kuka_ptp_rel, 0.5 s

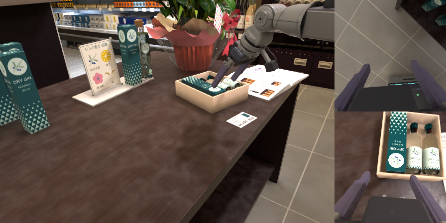R joints 68 74 66 3 -56 -6, 318 -788 119, 26 -50 -83, -89 -46 0, 78. L joints 0 155 187 0 -90 0, 793 170 79, 0 0 -100, 0 -100 0, 80. Torso joints 527. Camera 563 -99 397, -7 -88 -47, -99 10 -5

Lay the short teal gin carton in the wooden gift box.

R: PTP_REL {A1 -0.14, A2 -0.7, A3 -0.7, A4 -0.10, A5 -0.02, A6 0.17}
